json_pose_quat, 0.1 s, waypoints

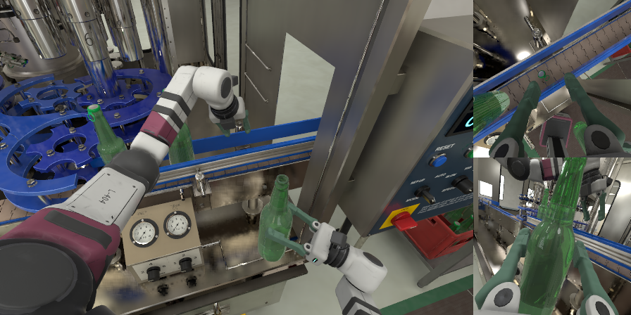R 462 109 1083, 2 98 19, 100 -2 0, 74. L 634 319 1160, 49 1 -87, 43 -87 24, 44. Head 29 43. Camera 126 41 1591, 64 35 -68, 48 -88 0
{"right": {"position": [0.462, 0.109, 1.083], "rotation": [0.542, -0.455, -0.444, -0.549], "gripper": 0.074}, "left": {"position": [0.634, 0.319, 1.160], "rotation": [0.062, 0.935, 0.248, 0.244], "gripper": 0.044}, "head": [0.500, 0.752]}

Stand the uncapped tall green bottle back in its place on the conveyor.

{"right": {"position": [0.460, 0.109, 1.086], "gripper": 0.064}, "left": {"position": [0.606, 0.296, 1.177], "rotation": [0.080, 0.947, 0.171, 0.260]}, "head": [0.514, 0.741]}
